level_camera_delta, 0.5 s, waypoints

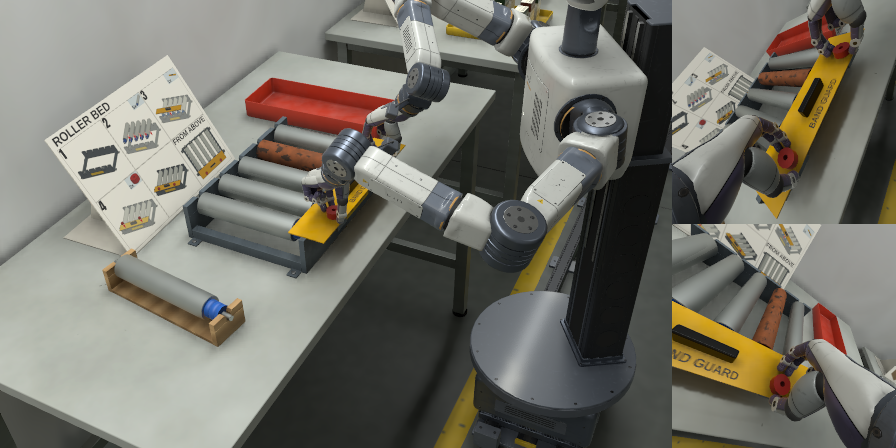R 57 922 1474, -1 100 -1, -79 0 62, 36, tips 15 21 124, 24 72 125, 6 72 125, -10 40 66, -21 39 60. L -53 923 1260, 1 100 0, 47 -1 -88, 37, tips 15 -21 124, 24 -72 125, 6 -73 125, -9 -40 66, -21 -39 59. Base. Camera 1032, -3 60 80, 100 5 0

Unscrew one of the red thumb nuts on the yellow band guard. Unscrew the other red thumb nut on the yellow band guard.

R501501500501601499489t500506500i500496500m500494500r500500500l500500500 L500499500501602501490t500496500i500506500m500506500r500500500l500500500 B500500500
